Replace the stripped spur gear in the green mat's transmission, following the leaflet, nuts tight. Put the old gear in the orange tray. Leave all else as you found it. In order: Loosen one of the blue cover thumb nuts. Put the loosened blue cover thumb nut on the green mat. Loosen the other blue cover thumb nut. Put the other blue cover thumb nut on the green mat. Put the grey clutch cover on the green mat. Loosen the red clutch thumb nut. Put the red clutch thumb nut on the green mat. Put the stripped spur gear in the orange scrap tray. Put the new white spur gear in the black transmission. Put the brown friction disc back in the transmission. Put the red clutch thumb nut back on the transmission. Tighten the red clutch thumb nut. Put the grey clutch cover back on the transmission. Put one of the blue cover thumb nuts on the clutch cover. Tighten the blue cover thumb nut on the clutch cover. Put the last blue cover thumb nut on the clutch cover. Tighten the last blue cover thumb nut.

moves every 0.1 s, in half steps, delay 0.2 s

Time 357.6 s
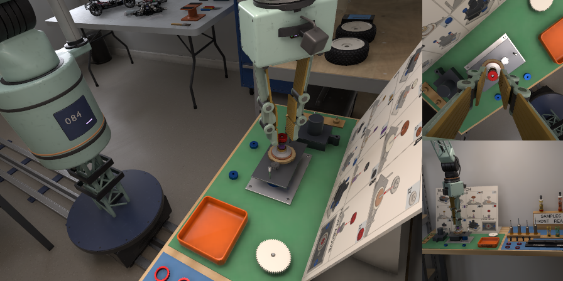C540 R522589355500600500401500486029e446424396

R500500500500580500500
R500500500500580500500
R500500500500580500500
R500500500500580500500
R500500500500580500500
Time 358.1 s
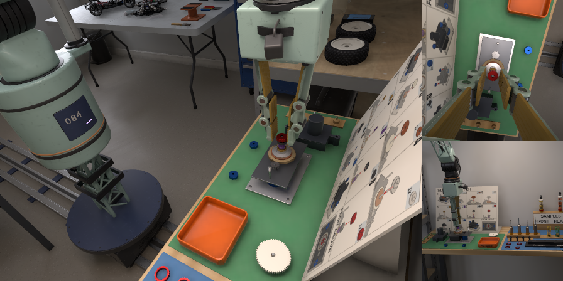C540 R522589355500600500417500555029e446424396

R500500500500580500500
R500500500500580500500
R500500500500580500500
R500500500500580500500
R500500500500580500500
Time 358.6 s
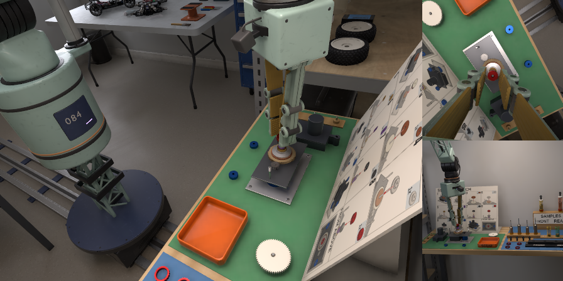C540 R522589355500600500475500597029e446424397

R500500500500580500500
R500500500502580499500
R500500500502580499500
R500500500500580500500
R500500500500580500500
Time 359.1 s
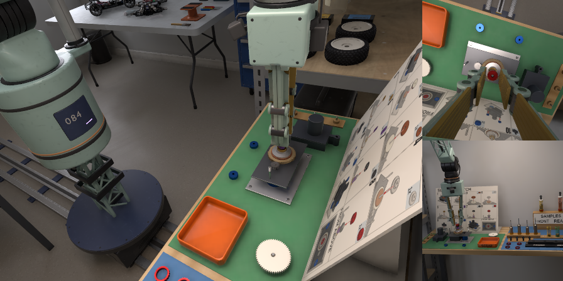C540 R522589355500600500546500589029e446424397

R500500500500580500500
R499500498500580500500
R500500500500580500500
R500500500500580500500
R500500500500580500500
